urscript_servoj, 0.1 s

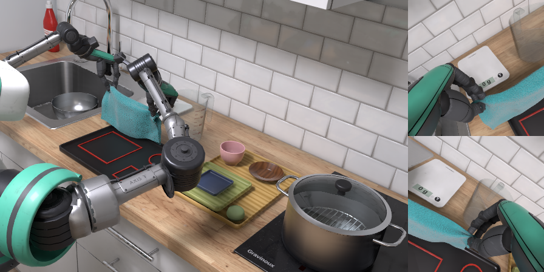R joints 110 36 -76 88 63 -82 66, 653 -112 133, 9 16 -98, 98 -21 6, 2, tips 15 38 125, 23 55 125, 5 55 126, -10 43 56, -22 42 51. L joints 105 25 -64 60 77 -72 19, 710 88 144, 0 -21 -98, -95 31 -6, 1, tips 16 -36 125, 25 -51 126, 9 -53 126, -10 -43 56, -22 -42 51. Torso joints 170. Base. Camera -488 -756 779, 81 34 -48, 43 -90 8
servoj([1.9251, 0.6258, -1.3279, 1.5368, 1.1041, -1.4359, 1.1465]) # right
rq_move(249) # right
set_thumb([0.015, 0.038, 0.125]) # right
set_index([0.023, 0.055, 0.125]) # right
set_middle([0.005, 0.055, 0.126]) # right
set_ring([-0.010, 0.043, 0.056]) # right
set_little([-0.022, 0.042, 0.051]) # right
servoj([1.8406, 0.4286, -1.1220, 1.0503, 1.3434, -1.2624, 0.3306]) # left
rq_move(252) # left
set_thumb([0.016, -0.036, 0.125]) # left
set_index([0.025, -0.051, 0.126]) # left
set_middle([0.009, -0.053, 0.126]) # left
set_ring([-0.010, -0.043, 0.056]) # left
set_little([-0.022, -0.042, 0.051]) # left
set_torso([0.170])
set_base([0.000, 0.000, 0.0000])

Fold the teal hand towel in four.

servoj([1.9237, 0.6273, -1.3289, 1.5397, 1.1018, -1.4349, 1.1494]) # right
rq_move(255) # right
set_thumb([0.017, 0.062, 0.115]) # right
set_index([0.021, 0.045, 0.121]) # right
set_middle([0.005, 0.043, 0.120]) # right
set_ring([-0.011, 0.043, 0.056]) # right
set_little([-0.021, 0.041, 0.052]) # right
servoj([1.8391, 0.4311, -1.1222, 1.0535, 1.3414, -1.2601, 0.3319]) # left
rq_move(255) # left
set_thumb([0.018, -0.059, 0.115]) # left
set_index([0.021, -0.040, 0.121]) # left
set_middle([0.006, -0.041, 0.120]) # left
set_little([-0.021, -0.042, 0.050]) # left
set_base([0.000, 0.000, -0.0001])
